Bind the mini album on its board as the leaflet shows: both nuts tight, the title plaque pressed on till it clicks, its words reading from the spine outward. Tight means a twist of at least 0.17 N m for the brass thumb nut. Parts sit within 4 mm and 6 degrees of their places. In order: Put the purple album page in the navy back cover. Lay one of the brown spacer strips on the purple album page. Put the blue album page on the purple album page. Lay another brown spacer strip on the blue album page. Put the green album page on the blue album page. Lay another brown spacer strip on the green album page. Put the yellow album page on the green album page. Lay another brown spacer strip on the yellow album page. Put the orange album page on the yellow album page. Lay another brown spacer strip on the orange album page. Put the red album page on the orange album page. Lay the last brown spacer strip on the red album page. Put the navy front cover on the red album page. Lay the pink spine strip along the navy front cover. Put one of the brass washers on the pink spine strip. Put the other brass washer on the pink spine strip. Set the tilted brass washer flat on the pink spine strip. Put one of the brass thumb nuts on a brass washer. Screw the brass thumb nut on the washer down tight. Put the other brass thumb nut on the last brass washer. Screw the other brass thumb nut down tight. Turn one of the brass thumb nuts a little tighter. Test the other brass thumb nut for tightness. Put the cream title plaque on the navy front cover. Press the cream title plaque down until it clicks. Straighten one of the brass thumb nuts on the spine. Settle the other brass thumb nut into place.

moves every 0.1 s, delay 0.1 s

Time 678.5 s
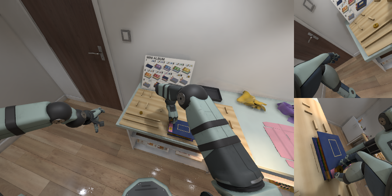C545 R542634338500600500510500401017t513524605i520553605m505553604r492536547e538554306 L435622326500600500507500400081t513525594i518396595m504395596r489395593e390542262

R501500498500510501500
hold
hold
hold
R502501499500498500500t501512497i498494498m500496499
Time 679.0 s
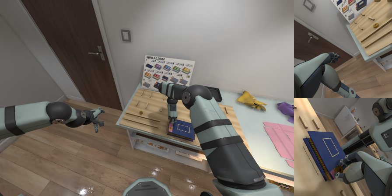C545 R542634337500600500497500400016t513524605i521553605m505553604r492536547e543556307 L435622326500600500507500400081t513525594i518396595m504395596r489395593e390542262

R502501498500497500500t500503500i500499500m500499500
R501500498500496501500t500499500i500501500m500501500
R502500499500494501500
R502500499500489501500t500500499i500501500m500502500
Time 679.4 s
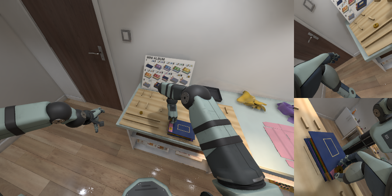C545 R542634337501600500499500400018t513522605i521553605m505553605r492536547e542556307 L435622326500600500507500400081t513525594i518396595m504395596r489395593e390542262

R502499499501481501500t500499500i500501500
R502499499501466501500t500497500i500504500m500504500
R501498498500453500500t499493500i500508500m500507500r500499503
R501498498500447500500t499495500i499507500r500498505
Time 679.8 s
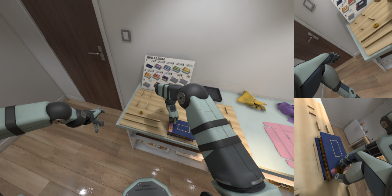C545 R542634338500600500531500405022t513521605i521555605m505556605r492536547e537552305 L435622326500600500507500400081t513525594i518396595m504395596r489395593e389542262

R502498499501446500500t500497500r500498506
R502498499501447500500r500499505
R502499499500446501500r500500504e497473485
R501499500500446501500t500501500e507475488
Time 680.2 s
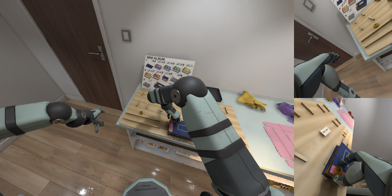C545 R543633338500600500591500458033t513516605i520562605m505562605r492534553e529540298 L435622326500600500507500400081t513525594i518396595m504395596r489395593e390542262

R501499500501447500500e514478491
R501499500501447500500r500500501
R501499501501446501500
R501499500501446501500
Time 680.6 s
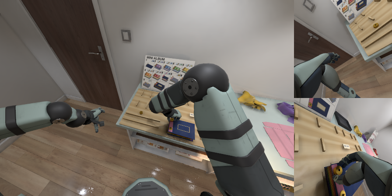C545 R543633338500600499592500539033t513517605i520562605m505562605r492534555e534530293 L435622326500600500507500400081t513525594i518396595m504395596r489395593e390542262

R500499500500447500500
R500499500500451500500
R501500500501454501500e539491498
R501500500501456501500
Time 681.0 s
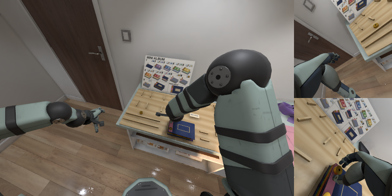C545 R542633338501600499545501589033t513517605i520562605m505562605r492534555e545522290 L435622326500600500507500400081t513525594i518396595m504395596r489395593e390542263

R501498500501458501500
R501499500500458501500
R501499500500455500500
R501500500500452500500
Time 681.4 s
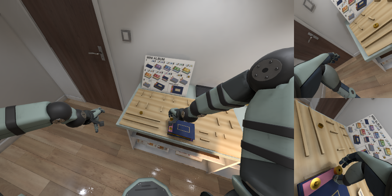C545 R542633338500600500473500596033t513517605i520562605m505562605r492534555e567522289 L435622326500600500507500400081t513525594i518396595m504395596r489395593e389542262

R501500500500449500500
R501500499500446501500
R500500499500446501500
R500499499500445500500
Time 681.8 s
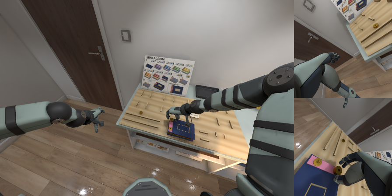C545 R542633338500600500414500550033t513517605i520562605m505562605r492534555e579528290 L434622326500600500507500400081t513525594i518396595m504395596r489395593e389542262

R500499498500445500500
R500500498500446500500
R500500498500447500500
R501500497500446500500
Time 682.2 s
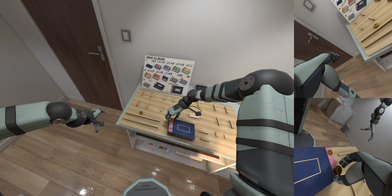C545 R542633338500600500405500470033t513517605i520562605m505562605r492534555e573538299 L435622326500600500507500400081t513525594i518396595m504395596r489395593e389542262

R501501497500446500500
R501501498500446500500
R501501498500447500500
R500501498500447500500
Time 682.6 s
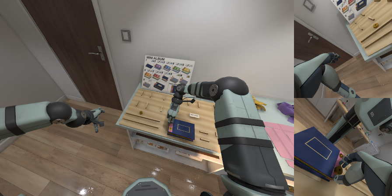C545 R542633338499600501459500409033t513517605i520562605m505562605r492534555e561547306 L435622326500600500507500400081t513525594i518396595m504395596r489395593e389542262

R500501498500457499500
R501500498500473499500
R501500498500485500500
R502500498500492500500
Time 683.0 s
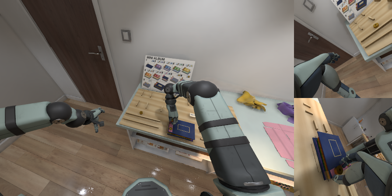C545 R542634338500600500518500402033t513517605i520562605m505562605r492534555e545551306 L435622326500600500507500400081t513525594i518396595m504395596r489395593e390542262

hold
R501500499500499500500
hold
hold
